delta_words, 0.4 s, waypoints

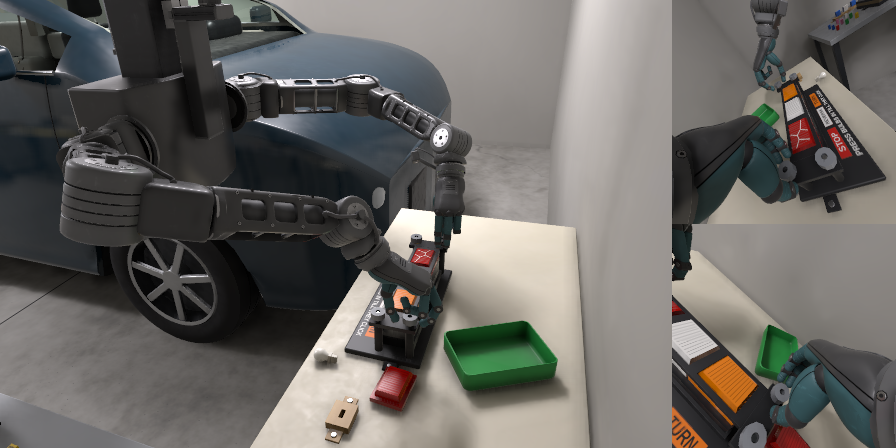R 100 553 708, 1 100 0, 98 -1 -17, 35, tips 15 22 124, 24 71 125, 7 72 125, -10 41 66. L 212 551 989, -1 100 0, 15 0 99, 35, tips 15 -22 125, 24 -72 126, 7 -71 125, -10 -40 66. Base. Camera 1517, -3 45 89, 100 6 0

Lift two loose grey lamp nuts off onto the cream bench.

R right 1 up 2 away 1 tipaway 1 cw 48 open 1t500500500i501500500m500501500r500500500 L right 0 cw 45t500500500i500500500m500500500r499499500 B500500500
